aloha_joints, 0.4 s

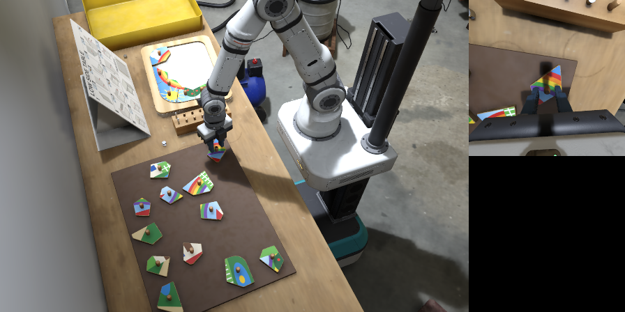R joints 10 23 137 1 20 63, 409 -58 908, 0 0 -100, -96 -29 0, 30. Torso joints 543. Base. Camera 652 827 2078, -20 -56 -80, -94 34 -1
[0.167, 0.401, 2.393, 0.015, 0.346, 1.100, 0.28, 0.543, 0.000, 0.000, 0.000]

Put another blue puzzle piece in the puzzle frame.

[0.167, 0.428, 2.393, 0.016, 0.318, 1.098, 0.28, 0.543, 0.000, 0.000, 0.000]
